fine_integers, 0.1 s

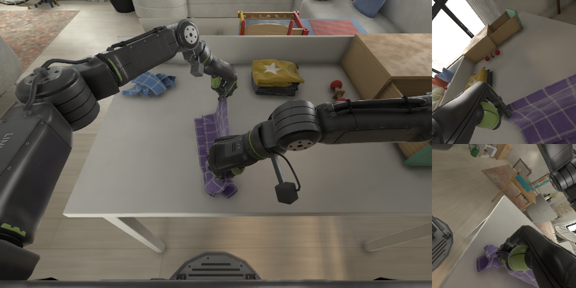R 320 -22 939, 12 0 -99, 4 100 0, 0, tips 15 42 125, 22 52 126, 4 49 127, -13 47 122, -27 49 109. L 598 -24 939, 0 1 -100, -21 98 0, 0, tips 10 -53 116, 19 -36 119, 2 -59 127, -12 -47 121, -28 -49 110. Base. Head 0 54. Camera 97 -1 1377, 59 0 -81, 0 -100 0
31993,-2214,93894,640,30245,-9,0,1490,4187,12463,2187,5215,12622,386,4940,12660,-1268,4729,12185,-2726,4870,10939,59843,-2377,93878,-3325,31220,76,0,1015,-5342,11649,1947,-3567,11929,217,-5875,12695,-1244,-4662,12109,-2755,-4875,10953,0,0,0,-5,9415

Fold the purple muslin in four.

32004,-3687,92203,659,30248,-45,0,2191,8590,9591,1780,2348,11071,514,3484,11804,-1266,4750,12182,-2710,4929,10929,59784,-3852,92150,-3325,31207,41,0,1999,-7400,10358,1790,-2416,11164,457,-4283,11884,-1251,-4726,12158,-2743,-4934,10952,-14,6,2,0,9411
